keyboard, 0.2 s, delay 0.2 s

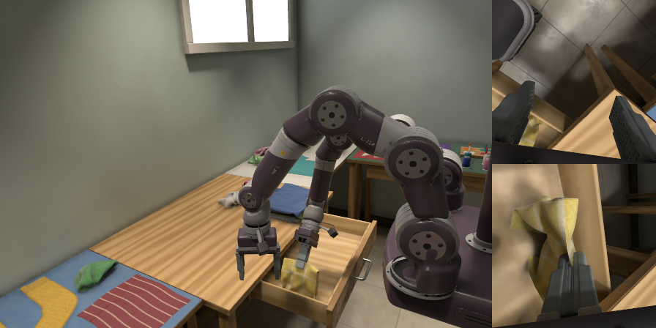R 141 698 946, -35 76 -54, -42 -64 -64, 3. L -2 543 713, -1 100 1, -100 -1 6, 80. Base. Camera 1485, -2 32 95, 100 7 0

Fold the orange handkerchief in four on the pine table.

R> d6 f10 w8 z3
